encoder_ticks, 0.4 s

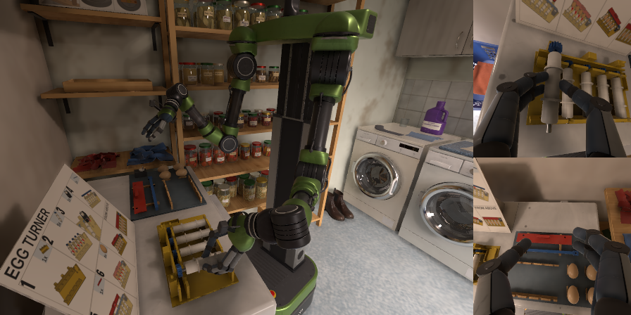R joints 23 5 138 50 -102 90, 531 -300 1108, 69 -12 -71, -17 -99 0, 65, tips 0 -42 145, 12 40 147, -12 40 147. L joints 24 16 87 69 -102 54, 632 263 931, 58 -38 -72, -31 -92 24, 16, tips 0 18 145, 12 -14 146, -12 -16 146. Torso joints 644. Base. Camera 879 625 1388, -63 -68 -37, -74 67 2
2315,2106,3621,2619,884,3068,65,0,-42,145,12,40,147,-12,40,147,2316,2230,3036,2829,886,2659,16,0,18,145,12,-14,146,-12,-16,146,644,0,0,2048

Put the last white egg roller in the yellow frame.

2314,2106,3621,2618,884,3068,65,0,-42,146,12,40,147,-12,40,147,2318,2231,3022,2823,891,2645,1,0,9,142,12,-8,144,-12,-6,142,644,0,0,2048
